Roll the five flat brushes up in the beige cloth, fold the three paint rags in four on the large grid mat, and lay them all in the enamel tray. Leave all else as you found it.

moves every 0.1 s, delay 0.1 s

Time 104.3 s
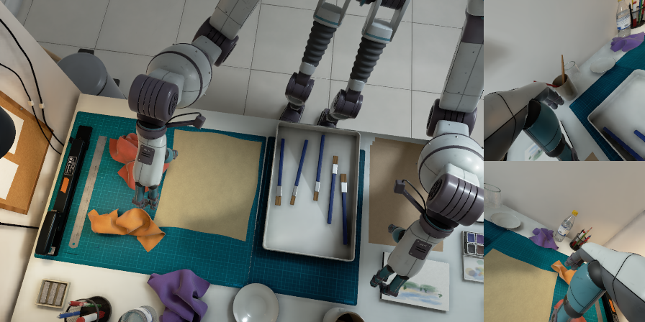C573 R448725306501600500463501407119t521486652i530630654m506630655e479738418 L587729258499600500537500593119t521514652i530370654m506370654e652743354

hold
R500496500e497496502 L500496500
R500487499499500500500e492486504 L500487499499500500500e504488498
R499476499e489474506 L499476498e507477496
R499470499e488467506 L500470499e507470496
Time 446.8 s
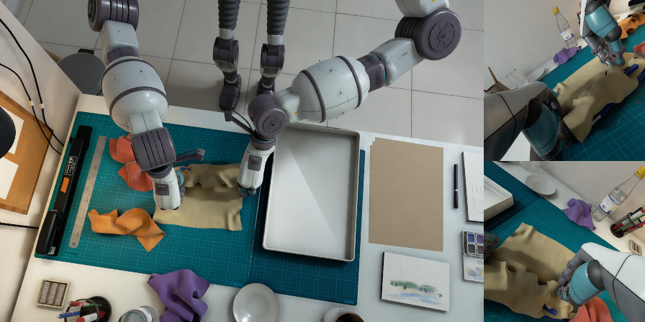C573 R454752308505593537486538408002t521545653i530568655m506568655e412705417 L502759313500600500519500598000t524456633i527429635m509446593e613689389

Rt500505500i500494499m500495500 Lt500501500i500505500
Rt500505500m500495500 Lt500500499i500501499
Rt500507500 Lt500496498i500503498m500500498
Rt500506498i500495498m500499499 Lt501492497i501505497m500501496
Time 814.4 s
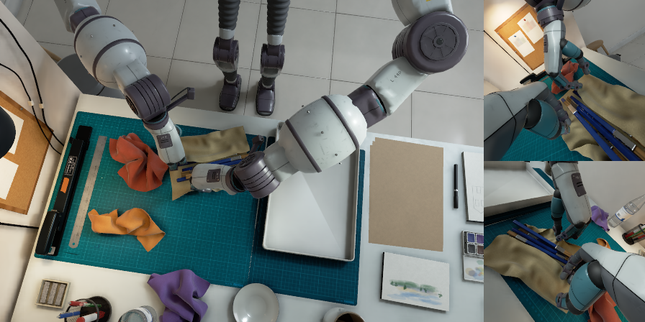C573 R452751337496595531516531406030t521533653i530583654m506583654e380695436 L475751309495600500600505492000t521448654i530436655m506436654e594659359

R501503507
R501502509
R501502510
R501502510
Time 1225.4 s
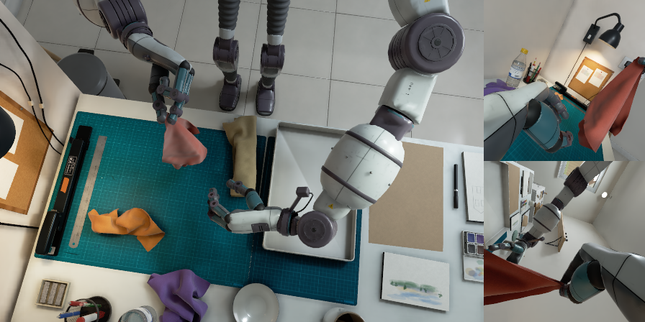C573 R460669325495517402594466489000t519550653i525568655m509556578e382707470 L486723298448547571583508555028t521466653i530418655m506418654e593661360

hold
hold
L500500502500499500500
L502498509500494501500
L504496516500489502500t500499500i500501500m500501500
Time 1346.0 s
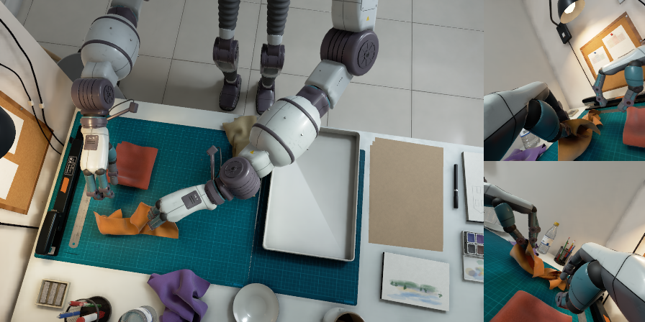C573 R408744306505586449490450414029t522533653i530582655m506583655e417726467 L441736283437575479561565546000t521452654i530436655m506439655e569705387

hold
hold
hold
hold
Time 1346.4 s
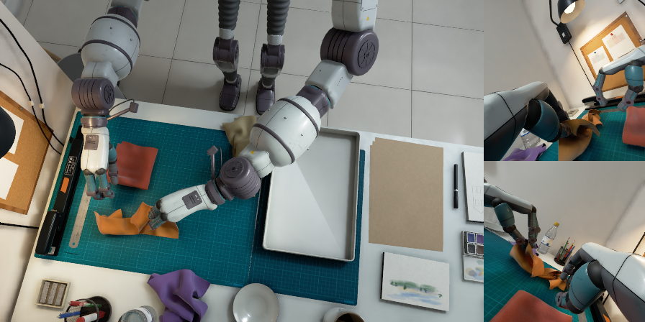C573 R408744306505586449490450414029t522533653i530582655m506583655e417726468 L442736283437575479561565546000t521452654i530436655m506439655e569705388

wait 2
R507500498498502495500t500498500i500502500m500501500
R514500496495504491500m500502500
R518501495494506489500t500496500i500504500m500503500
R518500495494506489500t500499500i500501500m500501500e527507501
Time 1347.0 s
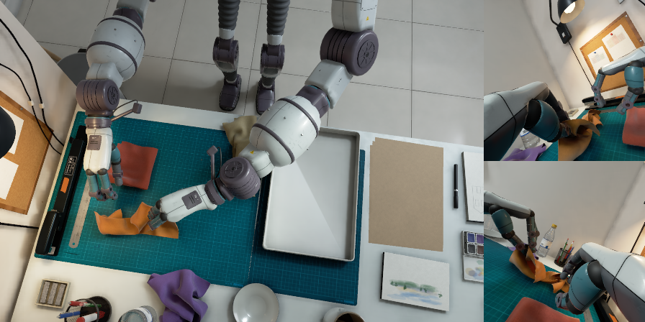C573 R412744305510583445483447417032t522532653i530584655m506584655e422728468 L441736283437575479561565546000t521452654i530436655m506439655e569705388

R518500495494506489500t500496500i500504500m500504500e519504502
R517500495494506489500t500499500i500501500m500501500e517504503
R518501495494505489500t500495500i500504500m500505500
R518501495494505490500i500503500
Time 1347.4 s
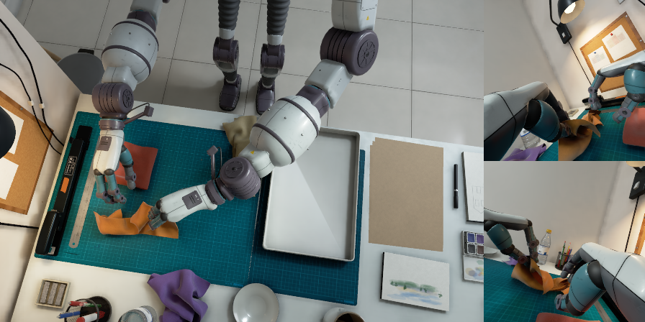C573 R420744302518576438467445423038t521529653i530587655m506587655e431730468 L441736283437575479561565546000t521452654i530436655m506439655e569705388

R516501492494505492500i500503500
R512503490495504494500t500499500i500501500m500501500
R509505489495504495500t500499500i500501500
R509505489495504495500
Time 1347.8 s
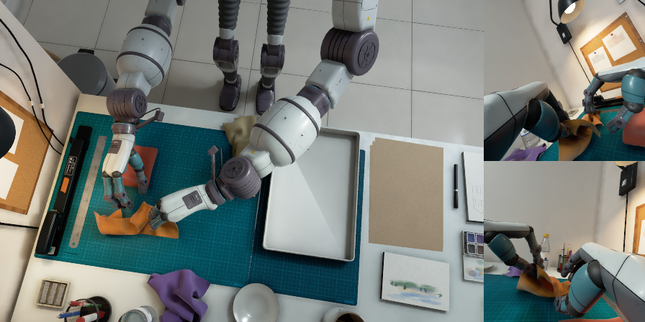C573 R426744299522569431457443430044t521526653i530590655m506591655e442732467 L442736283437575479561565546000t521452654i530436655m506439655e569705388

R510505489496504495500
R509503488496503496500
R504502488498502497500
R499501487t500501500i500499500
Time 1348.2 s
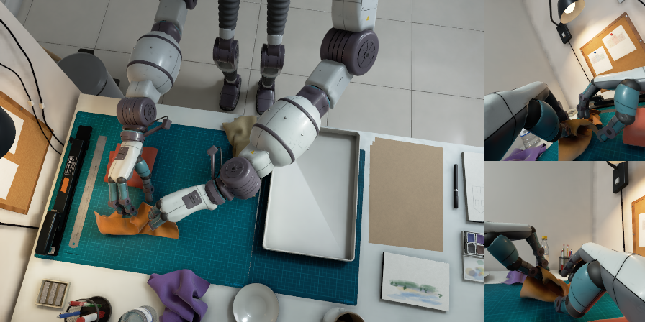C573 R429745294523564426450443435045t521525653i530591655m506591655e450732463 L442736283437575479561565546000t521452654i530436655m506439655e569705388

R496501487
R495500487t500502500i500498500m500499500
R493500491t500504500i500498500m500498500
R491498494t500501500
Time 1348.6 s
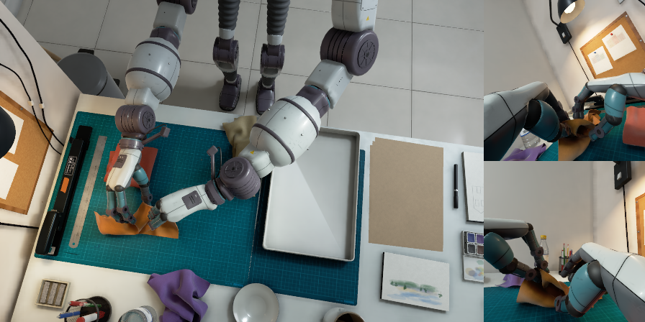C573 R428746289523563426449443436044t521526653i530590655m506591655e449731458 L442736283437575479561565546000t521452654i530436655m506439655e569705388

R490498496t500502500i500498500
R490498497t500499500i500499500m500499500
hold
R498500500
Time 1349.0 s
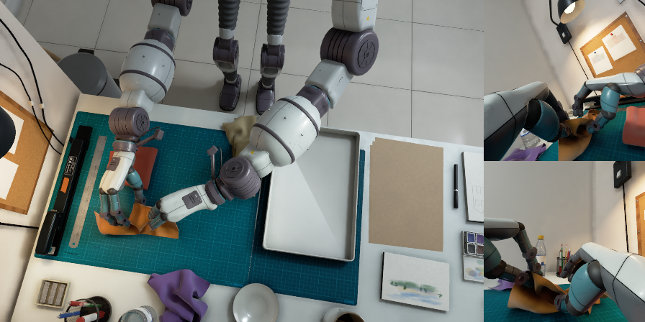C573 R425745287523563426449443436039t522528653i530588655m506589655e445730455 L442736283437575479561565546000t521452654i530436655m506439655e569705388

R500500500
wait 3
R501500501t500503500i500498500m500498500
R501501502m500499500
R501501502t500501500i500499500m500499500
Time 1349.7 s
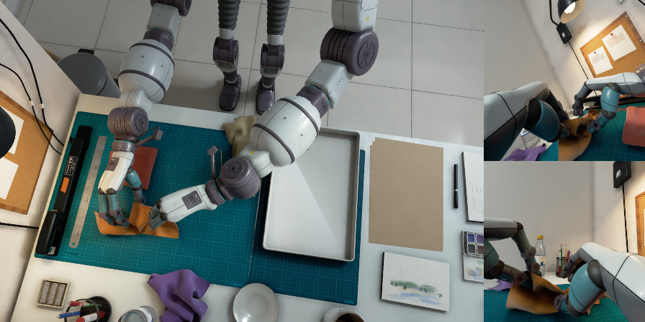C573 R424745287523563426449443436040t521527653i530588655m506588655e445730455 L442736283437575479561565546000t521452654i530436655m506439655e569705388

R501501502t500503500i500496500m500496500
R501501502t500504500i500495500m500495500
R501501503i500495500m500495500
R501501503t500504500i500495500m500495500
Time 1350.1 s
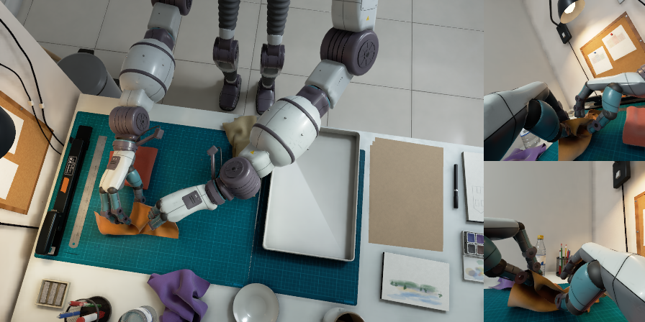C573 R424746288523563426449443436031t522531653i530583655m506584655e445730456 L442736283437575479561565546000t521452654i530436655m506439655e569705388

R501501502t500504500i500495500m500495500
R501501501t500504500m500495500
R501500501t500504500i500496500m500496500
R501501501t499504500m500497500
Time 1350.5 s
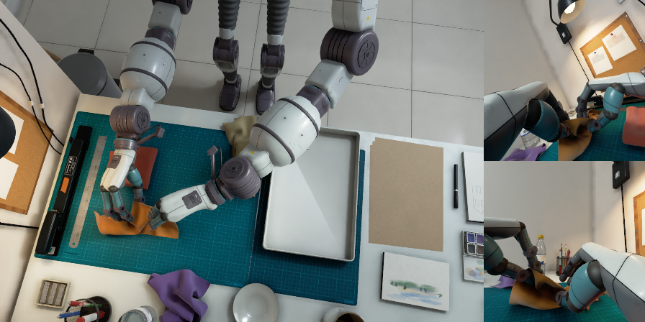C573 R425746289523563426449443436021t522536653i530577655m506578655e446731457 L442736283437575479561565546000t521452654i530436655m506439655e569705388

R501501501t499504500i500497500m500497500
R501501501t500502500i500499500m500499500
R501501502t500503499i500496499m500498499
R501501502t500501500i500498500m500498500
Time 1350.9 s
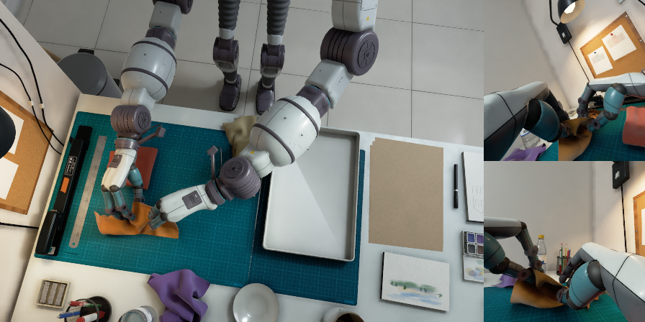C573 R425746289523563426449443436013t521540653i530574655m506574655e446731458 L442736283437575479561565546000t521452654i530436655m506439655e569705388

R501501501t500504500i500496500m500496500
R501501501
R501501501t500504500i500496500m500496500
R501501502t500504500i500495500m500495500
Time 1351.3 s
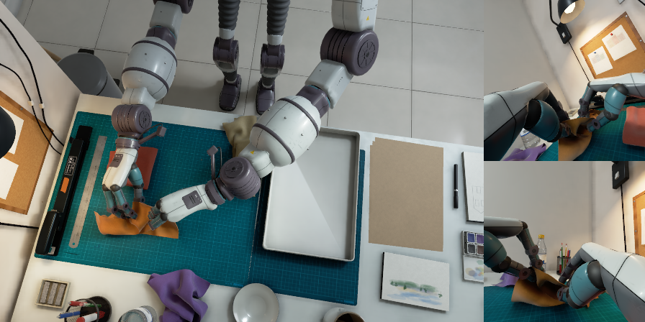C573 R426747290523563426449443436006t522544653i530570655m506571654e446731458 L442736283437575479561565546000t521452654i530436655m506439655e569705388

R501501501t500504500i500495500m500495500
R501501501t500504500i500494500m500495500
Rt500504500i500494499m500495500
Rt500505500m500495500
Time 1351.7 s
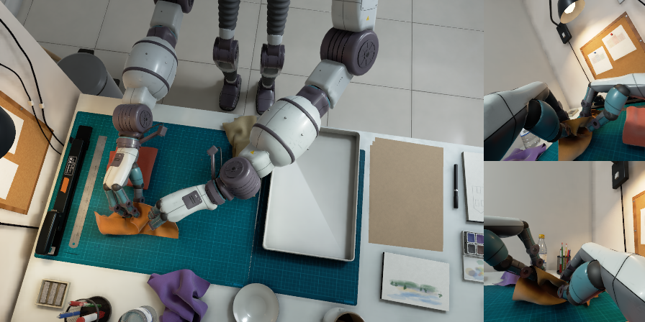C573 R426747290523563426449443436000t522547653i530566655m506565655e447731459 L442736283437575479561565546000t521452654i530436655m506439655e569705388

Rt500507500
Rt501507498i500493498m500498499
Rt502514495i499489496m500496497
Rt502518493i499486495m500494497
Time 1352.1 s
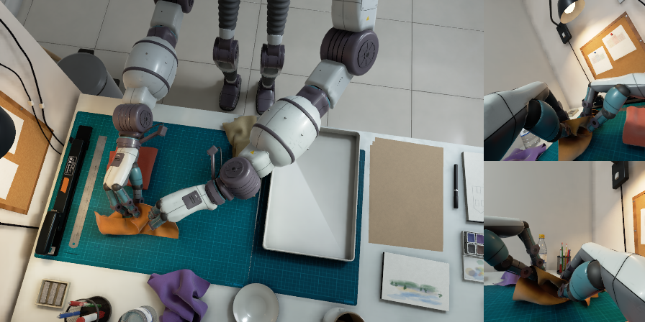C573 R426747290523563426449443436000t521548655i530565655m506562655e447731459 L442736283437575479561565546000t521452654i530436655m506439655e569705388

hold
hold
hold
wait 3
L501500501500499499500
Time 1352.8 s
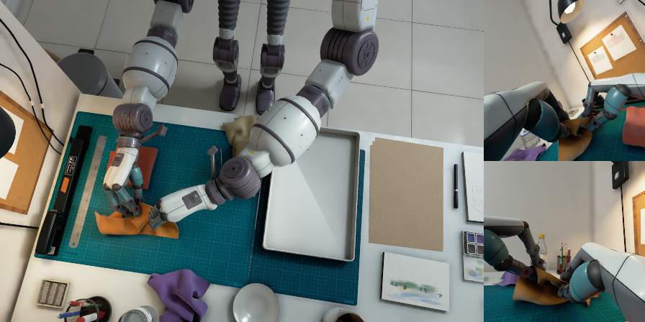C573 R426747290523563426449443436000t520547654i530563655m505560654e447731459 L442736283437575479561565546000t521452654i530436655m506439655e569705388

L501500501499498499500t501492498
L502500500499498499500t501493498i500507498
L501500501499498499500i500506498
L502499500499497500500t500494498m500501499
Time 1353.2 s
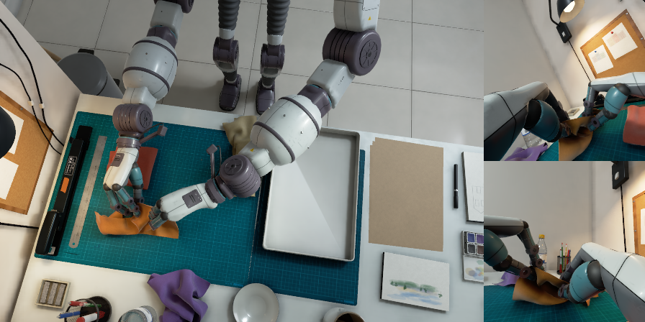C573 R426747290523563426449443436000t520547654i530563655m505560654e447731459 L442736284438575477561564546000t521452654i530436655m506439655e571704388

L502500501499497499500
L504502501499495499500
L505500500499494499500m500501500
L506500501499493499500t500494498e497514518
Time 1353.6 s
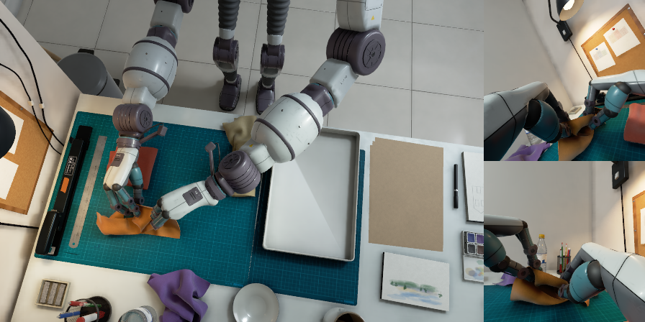C573 R426747290523563426449443436000t520547654i530563655m505560654e447731459 L443736283440576473559564549000t521453654i530437655m506440654e574704388

L506499501498492499500i499504499e489521526
L505500502498492498500e482524530
L507501501498492498500e478524532
L506501500499492499500e474523533
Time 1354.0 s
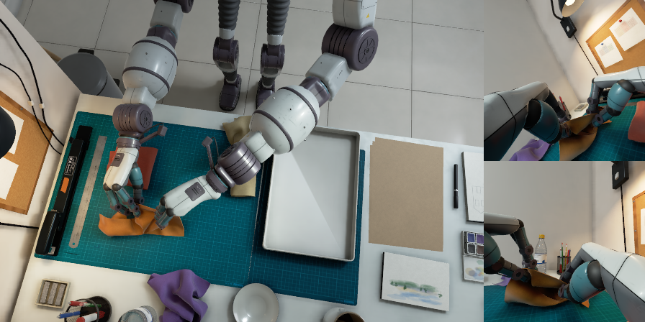C573 R426747290523563426449443436000t520547654i530563655m505560654e447731459 L446736284445576466555564553000t521453654i530436655m506440654e571711396

L507501500499492499500e472521533
L507501500498492498500e471519532
L508500500498492498500e470516532
L508500500498491498500
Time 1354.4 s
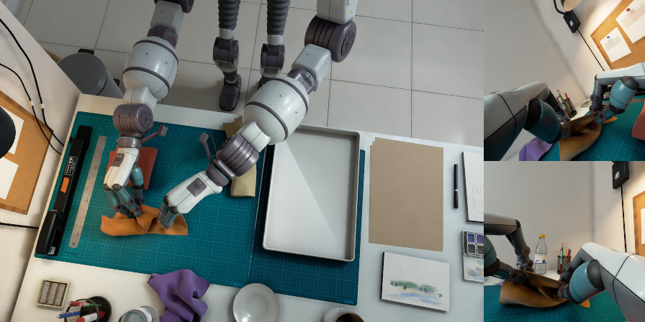C573 R427747290523563426449443436000t520547654i530563655m505560654e447731459 L449736283450576459550564558000t521453654i530436655m506440654e560719409

L508500500498492498500t500494499
L506500500499495498500
hold
Rm501496498
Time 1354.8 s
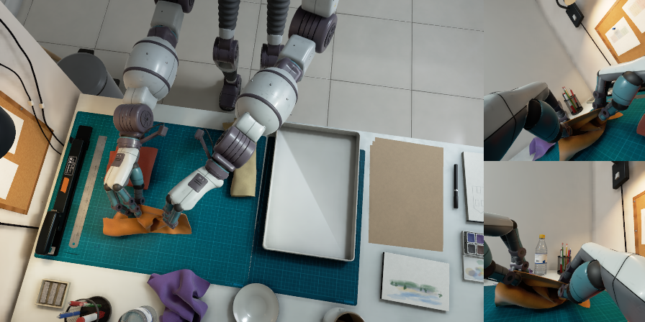C573 R427747290523563426449443436000t520547654i530563655m505560654e447731459 L451737283456576453546564562000t523453654i530435656m506440655e550723419

hold
hold
L504499499499497500500
L507499499499495499500e490504511
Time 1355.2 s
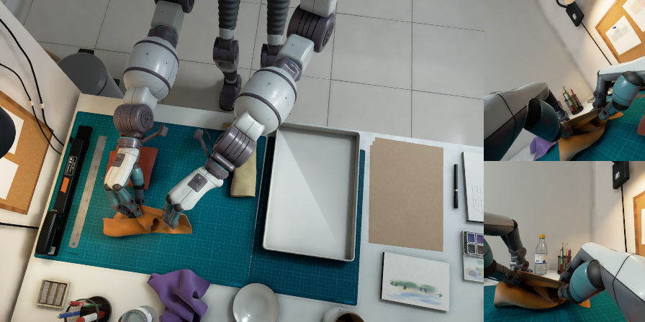C573 R427747290523563426449443436000t520547654i531563655m506560654e447731459 L452737283456577453545564562000t523453654i530434656m506440655e550723419

L508499500499494499500e490504512
L508498499499494499500
L509498498499494499500
L509499498499495499500e473502518
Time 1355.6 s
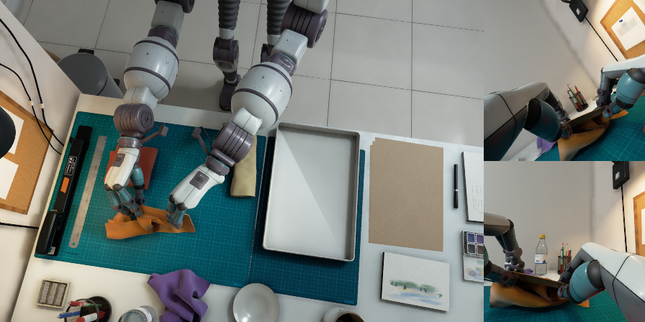C573 R427747290523563426449443436000t521547654i531563655m506560654e447731459 L454737283461576449541564565000t523453655i530434656m506440655e545725424

L508497498499495499500e462500522
L507499500500494498500e454497525
L507499499499494498500e451493524
L508499499499494498500e451490522
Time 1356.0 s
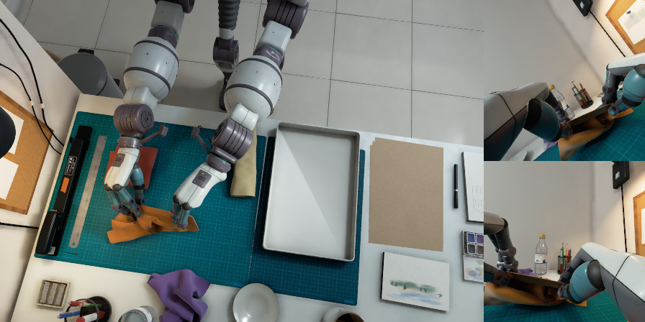C573 R427747290523563426449443436000t521547654i531563655m506560654e447731459 L457737282466577446536564568000t523453655i530434656m506440654e531725432

L509499498499493499500e453487519
L509499499499493498500e457486516
L510499499499495499500e472490511
L509501499498496499500e487496507
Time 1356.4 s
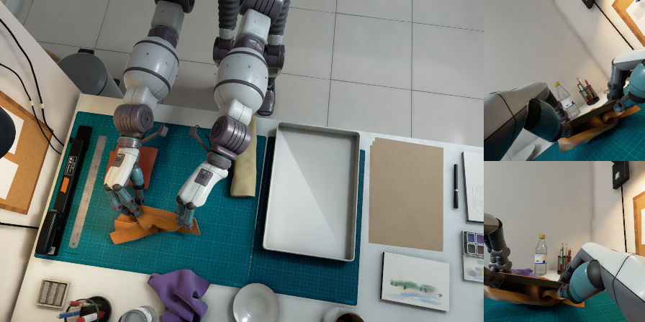C573 R427747290523563426449443436000t521547654i531563655m506560654e447731459 L461737282471577442531564570000t524453655i530435656m506440654e513720440

L508500498e496499503
Le499500501
hold
hold
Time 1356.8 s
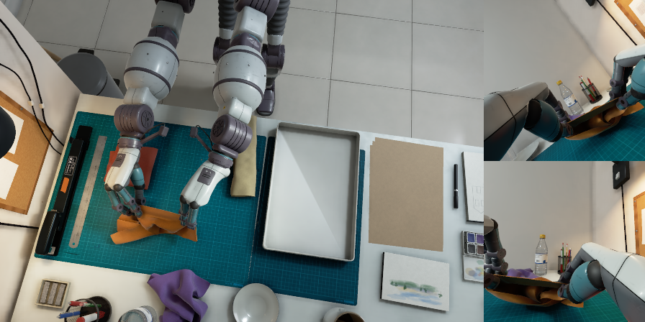C573 R427747290523563426449443436000t521547654i531563655m506560654e448731459 L463737282473576441530565570000t525454655i530434656m506440655e510719442

hold
hold
hold
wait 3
L501496498498504501500t496492497i500508497e527510491
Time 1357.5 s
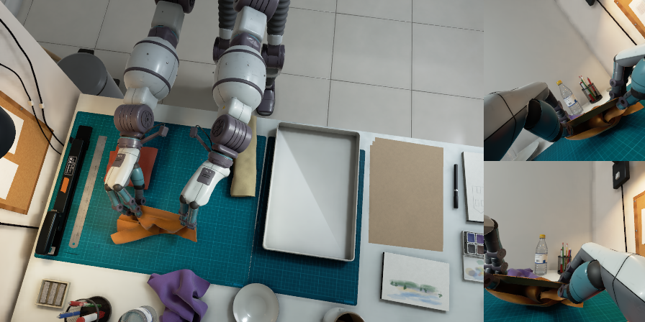C573 R427747290523563426449443436000t521547654i531563655m506560654e448731459 L463737282473576441530565570000t525454655i530434656m506440655e510719442

L501494498497509501500t497488497i500510497m500502499e555518482
L502494499497512502500t497488496e572519474
L502494499497513502500e575514470
L500496500496513502500e569508470
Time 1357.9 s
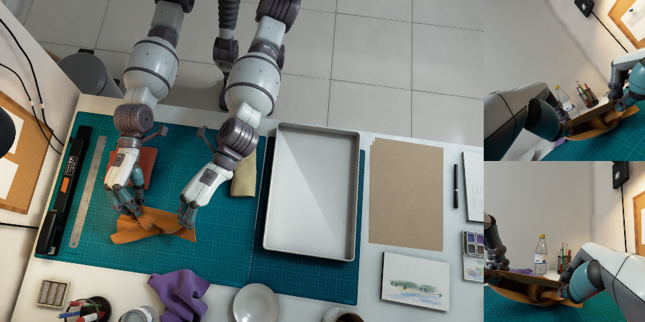C573 R427747290523563426449443436000t521547654i531563655m506560654e447731459 L462735282465573442537568564000t525453655i531434656m505440655e526724437

L499496500496513502500e564502468
L500496500497514503500e565495464
L502497498499515502500e569488457
L504500498499515502500
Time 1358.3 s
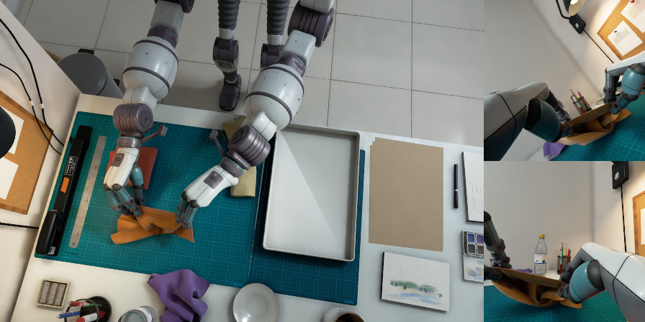C573 R426747290523563426449443436000t521547654i531563655m506560654e447731459 L461734282455570444545571554000t525453654i531434656m506440654e550726425

L505501498499515502500
L506502498500514502500e548477461
L505500497500514502500e523483472
L503500498500515502500
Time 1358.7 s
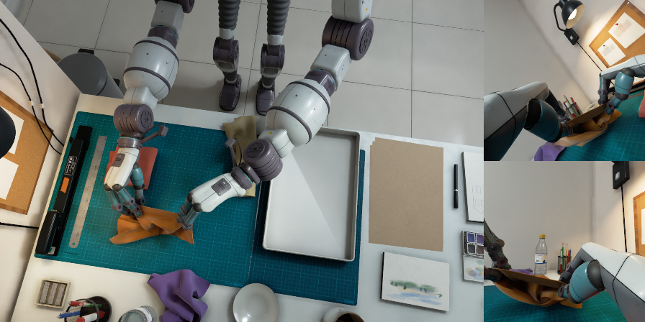C573 R427747290523563426449443436000t521547654i531563655m506560654e447731459 L462735282443568454554573543000t525453654i531434656m506440654e574718408

L503498498499514502500
L503498498499509502500
Li498511496
hold
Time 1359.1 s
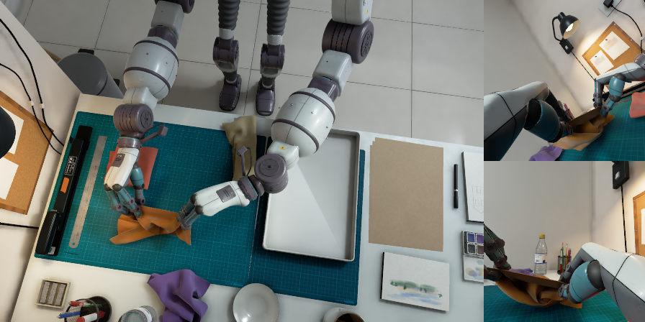C573 R427747290523563426449443436000t521547654i531563655m506560654e447731459 L461734282435566463557575533000t525453654i531434656m506440654e573716403

L502499500
hold
hold
hold
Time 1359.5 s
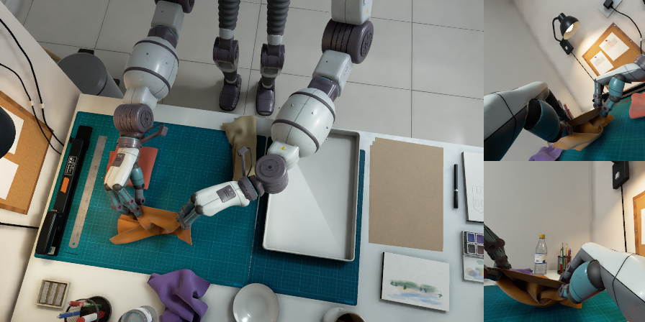C573 R427747290523563426449443436000t521547654i531563655m506560654e447731459 L461734282435566463557575533000t525452654i530433656m506440654e573716403

Le515491490
Le526485483
L504499498e528482480
Le525483482
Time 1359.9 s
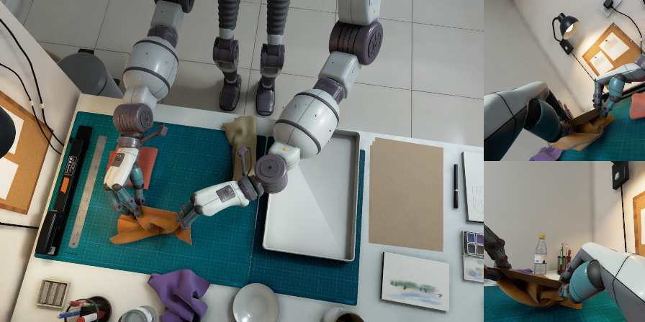C573 R427747290523563426449443436000t521547654i531563655m506560654e447731459 L461734282435566463557575533000t525452654i530433656m506440654e577713400

Le522483482
Le520483483
Le517484484
Le515484486
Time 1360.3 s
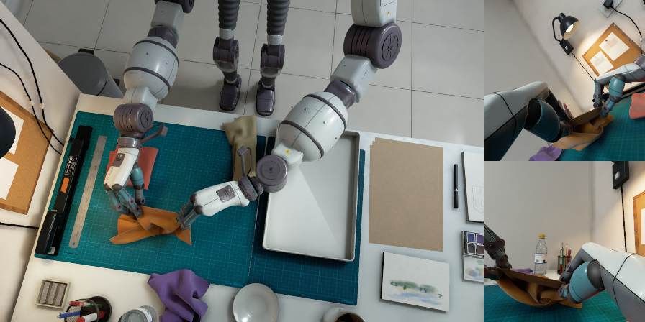C573 R427747290523563426449443436000t521547654i531563655m506560654e447731459 L461734282435566463558575533000t525452654i530433656m506440654e586706394

L503499499e513484487
Le512485487
hold
Le507492493
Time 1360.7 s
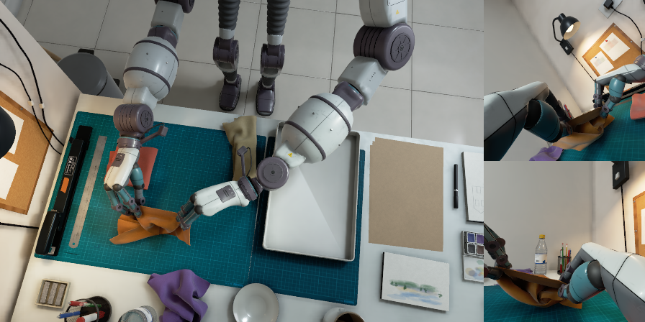C573 R427747290523563426449443436000t521547654i531563655m506560654e447731459 L461734282435566463557575533000t525452654i530433656m506440654e590701389

hold
hold
hold
L503501499
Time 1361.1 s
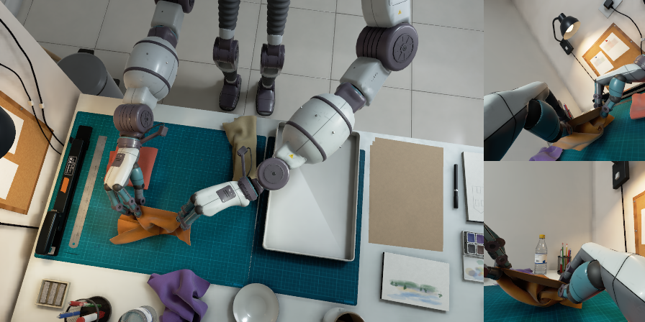C573 R427747290523563426449443436000t521547654i531563655m506560654e447731459 L461734282435566463557575533000t525452654i530433656m506440654e591699387

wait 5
L503500499
hold
R497499501 L502499499502499497500
R496497501501499501500 L501498499504496494500
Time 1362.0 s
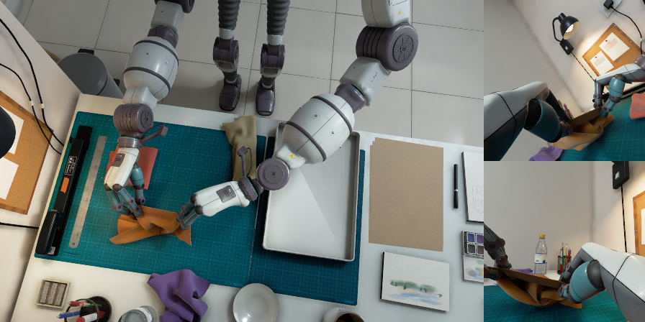C573 R427747290523563426449443436000t521547654i531563655m506560654e447731459 L461734282435566463557575533000t525452654i530433656m506440654e591699387

R496495500502499501500 L500495499506494491500
R496496501503499502500 L500496501507493490500
R497496501503498501500 L501496500507492490500
R496496501503498501500 L502499500507492489500e504433457
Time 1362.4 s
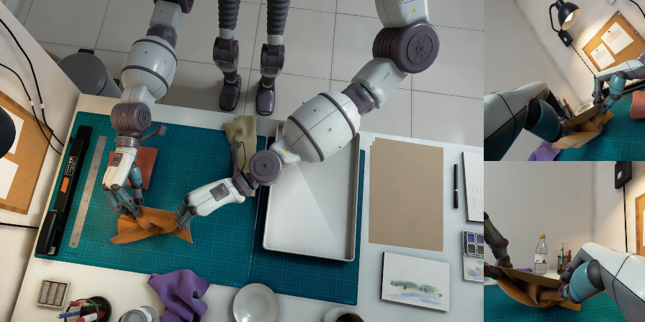C573 R426745290523565428450444434000t521547654i531563655m506560654e447731458 L460733282444575464562566542000t525452654i530433656m505440654e598684376

R496493500504498502500 L501497500507492490500
R495488500504497503500 L501493500508492493500
R495483500505496504500 L500491501509492495500
R495482501505495504500e467495498 L499490502509491496500
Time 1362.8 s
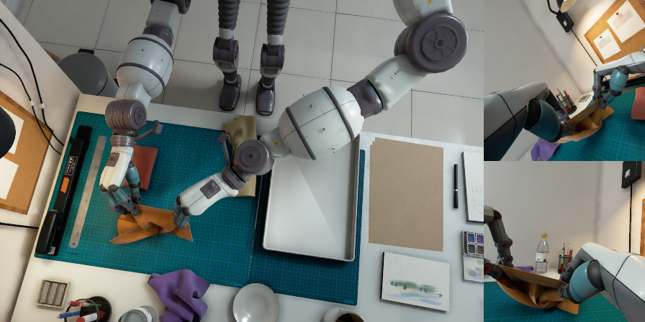C573 R425743290523569432454446429000t521547654i531563655m506560654e444730457 L459732283457584466563555555000t524452654i530433656m505440654e597663362

R494482501505495503500e457492499 L498489502508491496500e488458481
R493484501505495503500e457491499 L497490502508491496500e486461483
R493481501505495503500e464491496 L496486502507491497500
R492476503505494504500e466491496 L495483505505492499500
